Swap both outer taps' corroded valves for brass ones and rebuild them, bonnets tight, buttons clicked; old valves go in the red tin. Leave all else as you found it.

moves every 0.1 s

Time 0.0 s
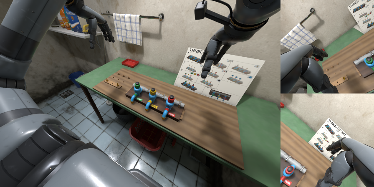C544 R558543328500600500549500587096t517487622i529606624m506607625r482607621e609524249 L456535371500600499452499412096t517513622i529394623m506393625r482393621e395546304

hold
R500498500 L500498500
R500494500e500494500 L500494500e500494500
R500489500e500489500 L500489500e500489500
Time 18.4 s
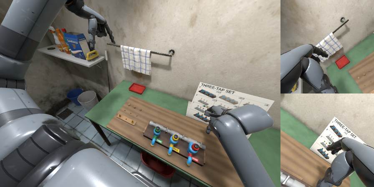C544 R588611311500600500549500587096t517487622i529606623m506607625r487540567e596611216 L456535371500600499452499412071t517513622i529395624m506456575r487460567e395546304

hold
hold
R496504492500506500500t500504501i500497501m500496500 L507510496500502500500t500496501i499509501
R492509484500513500500t500505501i500496501m500495500 L513522493500504500500t500491502i499514502
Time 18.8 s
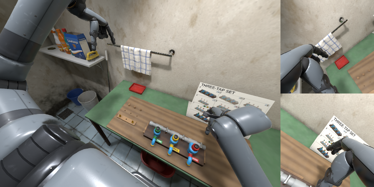C544 R587613309500600500554500584096t517489623i529604624m506605625r487540567e595612216 L458538370500600499450499414066t517511623i528401624m506456575r487460567e395547304

R489512479500516500500m500495500 L519534489500506500500t500489501i499516497
R488512478500517500500t500505501i499494500m500495500 L523541487500507500500t500488501i499513492
R488513479500517500500t500506501i500497500m500498500 L527544486500508500500t500489496i499512486
R489513479500517500500t500516502i500493501m500494500r500500498 L528545485500509500500t500488489i499511488
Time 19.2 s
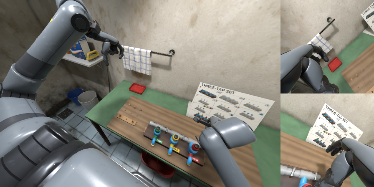C544 R582618300500600501574500568087t517496624i528598625m506600625r487540567e591616211 L469555365499600500441499420040t517495622i527420614m506456575r487460567e394558303

R490514480499517500500t500503500i500498500m500498500r500500499 L528545485500509500500t500488484i499509492
R491516483499516500500t500497499i500501500 L527545485500508499500t500490487i500503497e498518492
R492521486499513500500t500493499i500502500r500500501 L527545486500508499500i500502499
R493525488500509500500 L527546486500509500500t500496501i499507498m500500499r500500499
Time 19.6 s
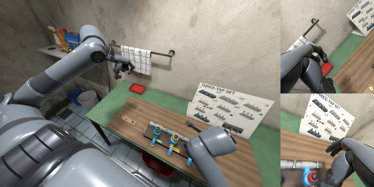C544 R578626293500600500587500550085t517496623i528598625m506598625r487540566e585619206 L480576358500600500431499428025t517483607i526426609m506456575r487460567e394567300

R496525492e497503485 L528545485500509500500t500498500i500501500m500500499r500500501
R499521496e501501488 L528545485500508499500t501493499i500505499r500500499
R500512498e500500493 L528545486500508499500t500498499i500497501m500500501r500500501
Re499499498 L528545486501508500500m500500501
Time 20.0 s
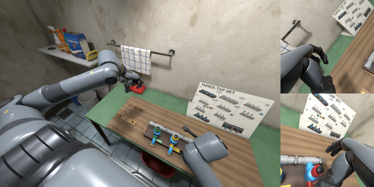C544 R577632291500600500587500548086t517496624i528598625m506598625r487540567e584619201 L492595352499600499422499437019t518479608i526429608m506456575r487460567e394570300

L527545486501509500500
L527545486500509499500
L528545486500508499500
L528545486500508499500r500500499
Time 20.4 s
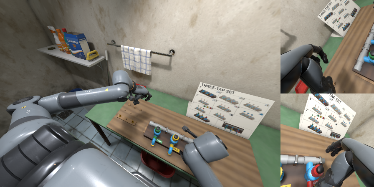C544 R577632291500600500587500549086t517496624i528598625m506598625r487540567e584619200 L504615345499600500415499448022t517480608i526427609m506456575r487460567e397574303

L527544487500508499500
L525541488501507499500
R500500500 L519533490501506500500
L513522493500504500500
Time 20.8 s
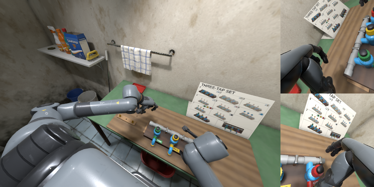C544 R577633291500600500587500549086t517496624i528598625m506598625r487540567e584619200 L514630340499600500410499457022t517480608i526427609m506456575r487460566e404585305

L507510497
hold
R500500500
L499500500
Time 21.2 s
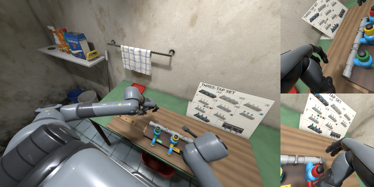C544 R577633291500600500587500549086t517496624i528598625m506598625r487540567e584619200 L515632339500600500409500458022t517480608i526427609m506456575r487460566e406587306

R500500500500501500500t500503500i500499500m500497500
R499503500500507500500t500509500i499493500m500491500
R499506499500513500500t500512500i499490500m500488500
R499507499500516500500t500512500i499490499m500488500
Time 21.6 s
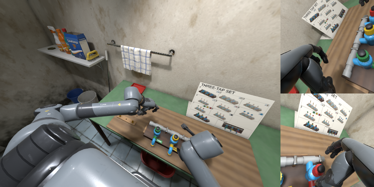C544 R577634291500600500593500537067t517505624i527589625m506588625r487540567e581621202 L515632339500600500409500458022t517480608i526427609m506456575r487460566e406587306

R499508499500517500500t500512500i499491499m500488500e473511509
R498510499500516500500t500511500i499489500m500488500e463513506
R498514498499513500500t500510500i499488500m500488500e463511502
R499523498500508500500t500508500i499489500m500495500e468507494
